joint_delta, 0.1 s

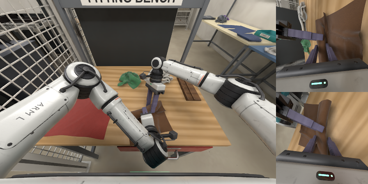R joints 73 17 -81 66 97 -99 -59, 442 -74 890, -43 11 -89, 86 34 -38, 50. L joints 85 -12 -125 111 33 -103 59, 409 -40 893, 83 4 -56, -54 -20 -82, 35. Torso joints 402. Base. Head 0 49. Camera 149 0 1368, 66 0 -75, 0 -100 0

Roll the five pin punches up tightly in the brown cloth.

R499504500508500501504496 L500499499500498497502493 B500500500 E500500
